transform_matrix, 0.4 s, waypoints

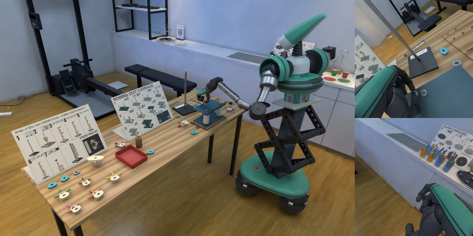R 546 -363 169, 27 22 -94, 64 -77 1, 34, tips 16 13 110, 15 80 110, 6 44 74, -10 40 66, -21 39 60. L 328 546 141, -1 -6 -100, -93 -37 3, 2, tips 17 -33 107, 18 -57 108, 6 -44 67, -10 -41 59, -21 -41 54. Base. Camera -1009 1512 940, 76 -43 -49, -49 -87 1
right matrix: 0.721 0.638 0.270 0.546 0.600 -0.770 0.217 -0.363 0.346 0.005 -0.938 0.169; gripper: 0.034; thumb: 0.016 0.013 0.110; index: 0.015 0.080 0.110; middle: 0.006 0.044 0.074; ring: -0.010 0.040 0.066; little: -0.021 0.039 0.060
left matrix: 0.368 -0.930 -0.008 0.328 -0.928 -0.367 -0.058 0.546 0.051 0.029 -0.998 0.141; gripper: 0.002; thumb: 0.017 -0.033 0.107; index: 0.018 -0.057 0.108; middle: 0.006 -0.044 0.067; ring: -0.010 -0.041 0.059; little: -0.021 -0.041 0.054
base: 0.000 0.000 0.000

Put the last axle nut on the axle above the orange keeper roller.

right matrix: 0.721 0.638 0.269 0.546 0.600 -0.770 0.217 -0.363 0.346 0.005 -0.938 0.169; middle: 0.006 0.044 0.075; ring: -0.010 0.040 0.065; little: -0.021 0.039 0.059
left matrix: 0.373 -0.927 -0.040 0.333 -0.897 -0.349 -0.272 0.532 0.238 0.137 -0.961 0.139; gripper: 0.000; thumb: 0.018 -0.037 0.105; index: 0.019 -0.054 0.106; ring: -0.010 -0.042 0.059
